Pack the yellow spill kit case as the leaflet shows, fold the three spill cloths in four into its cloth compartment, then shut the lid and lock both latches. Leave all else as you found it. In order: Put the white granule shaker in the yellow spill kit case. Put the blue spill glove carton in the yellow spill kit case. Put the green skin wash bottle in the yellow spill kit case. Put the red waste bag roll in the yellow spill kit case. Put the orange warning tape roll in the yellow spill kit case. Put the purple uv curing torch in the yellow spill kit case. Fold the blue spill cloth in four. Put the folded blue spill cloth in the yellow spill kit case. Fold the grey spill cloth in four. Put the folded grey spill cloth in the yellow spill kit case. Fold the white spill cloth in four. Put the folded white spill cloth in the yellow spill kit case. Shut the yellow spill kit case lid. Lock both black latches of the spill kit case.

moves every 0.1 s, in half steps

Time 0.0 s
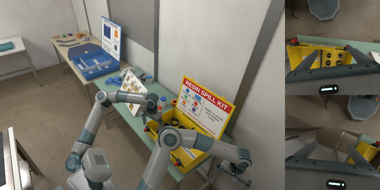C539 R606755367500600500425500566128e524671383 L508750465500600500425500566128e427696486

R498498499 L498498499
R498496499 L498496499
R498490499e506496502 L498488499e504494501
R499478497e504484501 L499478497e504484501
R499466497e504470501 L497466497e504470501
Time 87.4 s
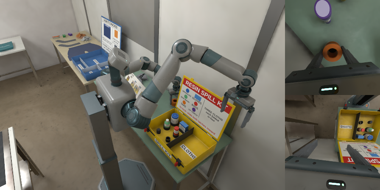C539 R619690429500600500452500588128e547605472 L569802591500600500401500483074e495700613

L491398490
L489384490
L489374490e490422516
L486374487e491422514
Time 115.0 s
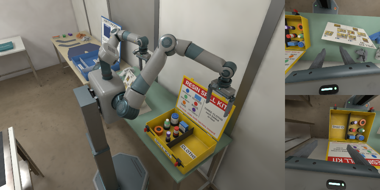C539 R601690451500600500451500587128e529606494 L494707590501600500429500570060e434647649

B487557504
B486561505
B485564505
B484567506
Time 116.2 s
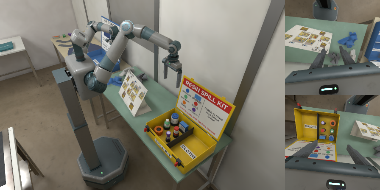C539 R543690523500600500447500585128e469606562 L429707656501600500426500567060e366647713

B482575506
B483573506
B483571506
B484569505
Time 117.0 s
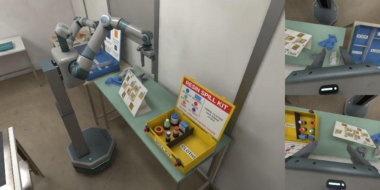C539 R502690570500600500444500583128e427606605 L384707699501600500424501564060e320647753

B488552504
B489547504
B491542503
B491537503
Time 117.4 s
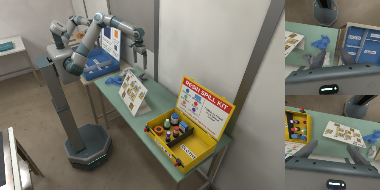C539 R487690586500600500443500582128e412606620 L368707714501600500423501564060e303647767

B493532503
B494527502
B495521502
B496515501
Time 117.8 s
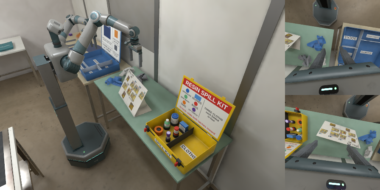C539 R479690595500600500443500582128e403606629 L359707722501600500422501563060e294647775

B498509501
hold
hold
hold
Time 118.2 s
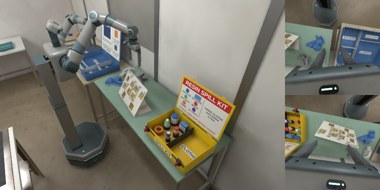C539 R477690596500600500443500582128e401606630 L357707723501600500422500563060e292647776

hold
hold
R494496498500500500460
R499498491500500500460
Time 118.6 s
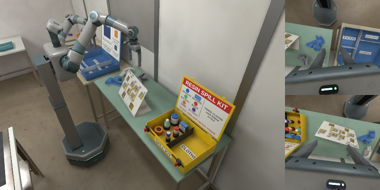C539 R477690596500600500443500582128e401606631 L357707723501600500422500563060e292647776

R503500480500500500460
R508500458500500500460
R511498438500500500460
R512498415500500500460e535494449
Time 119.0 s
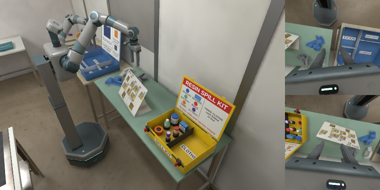C539 R478690591500600500442500582056e403605628 L357707723501600500422500563060e291647776

R516496400500500500488e539492435
R516496391
R518496388
R518498386
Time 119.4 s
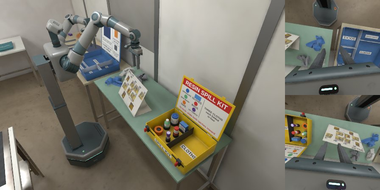C539 R481690575499600500442500582044e410604617 L357707723501600500422500563060e291647776

R517498390e541502423
R516498400
R513496413
R508496435
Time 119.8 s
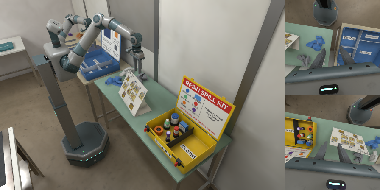C539 R484689558499600500442499582044e416604604 L357707723501600500422500563060e291647776

R505496455
R502498477
hold
hold
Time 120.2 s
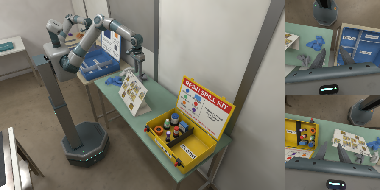C539 R485689553499600500442500582044e418604601 L357707723501600500422500563060e292647776

hold
hold
hold
R495496496
hold
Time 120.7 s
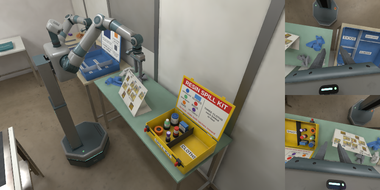C539 R485689552500600500443500582044e418604601 L357707723501600500422500563060e292647776

hold
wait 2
R496498499
R493500491495500502500
R486504478489498507500
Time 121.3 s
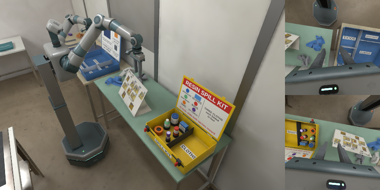C539 R485689552499600499442501582044e417604601 L357707723501600500422500563060e292647776

R479508463480498514500
R470508447469496521500
R462504434459496528500
R455494423450494535500e543568553
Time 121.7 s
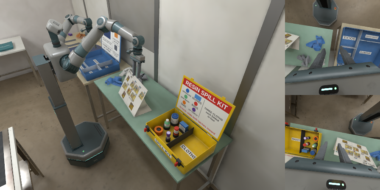C539 R480691543487597481440508580044e421610606 L357707723501600500422500563060e292647776

R452480418443494542500e546580556
R451464415437494546500e547592559
R453448420432494549500e548604563
R460432433430496550500e545612564
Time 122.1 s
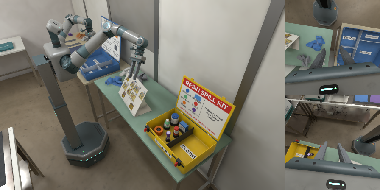C539 R473685530466579449434519573044e428623615 L357707723501600500422500563060e292647776

R467418448428496549500e542616563
R478410467431498548500e535618559
R486406485433498547500e531616551
R496410501437498542500e525610545
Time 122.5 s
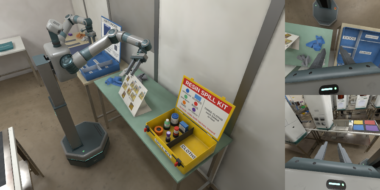C539 R469671525450542424427527563044e434640625 L357707723501600500422500563060e292647776

R502418513443498537500
R507430522452498530500
R507444523462500523500
R506460519473500516500
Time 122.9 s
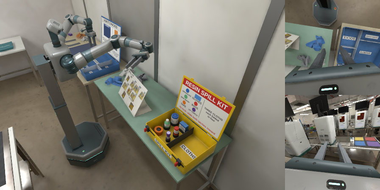C539 R471660528446512417422530555044e436655631 L357707723501600500422500563060e291647776

R502476511484500509500
R499488504492500506500
hold
hold
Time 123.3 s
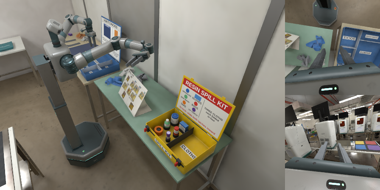C539 R471658529446506416421530553044e436659632 L357707723501600500422500563060e291647776

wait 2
R499500497
R499500496502498501500
R503502492504496499500
R505506487508492501500
R508510482510488501500e499500504
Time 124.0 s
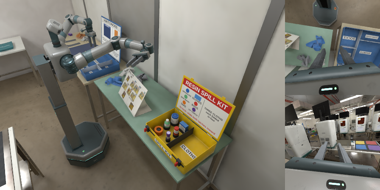C539 R472658528447507415420529552044e436658632 L357707723501600500422500563060e291647776

R512512479511486504500e499502504
R515514476513482505500e497506508
R520516473516478503500e494504511
R524518472518474504500e491500514
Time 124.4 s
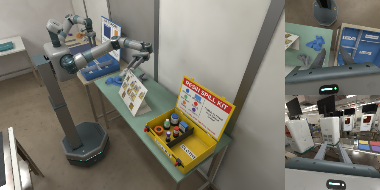C539 R475661525455512411415523547044e435658633 L357707723501600500422500563060e291647776

R529516472520472505500e492498512
R533516471518468504500e491498514
R538512471518464504500e488498517
R544508471515460505500e488498517
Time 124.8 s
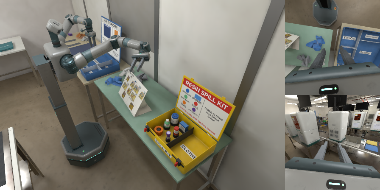C539 R480664520470521407407517533044e434657635 L357707723501600500422500563060e291647776

R548500472511458504500e488498517
R553494476508454503500e484498522
R555482481502452501500e484496522
R554468485498450499500e481496525
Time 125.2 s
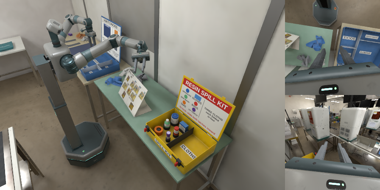C539 R489663516494526404401513510044e431656639 L357707723501600500422500563060e292647776

R553454489492450497500e481496523
R549438494485452495500e481498523
R543420498477454494500e481498523
R533402503469456491500e481500525
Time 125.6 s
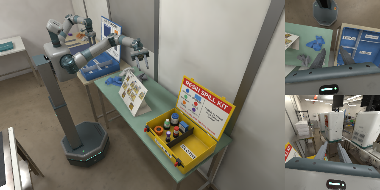C539 R498655515521519404403515482044e428655642 L357707723501600500422500563060e292647776

R521382507462460489500e478500526
R502364513456466487500e478500526
R483350519448472486500e478502526
R462338525442480484500e481506523
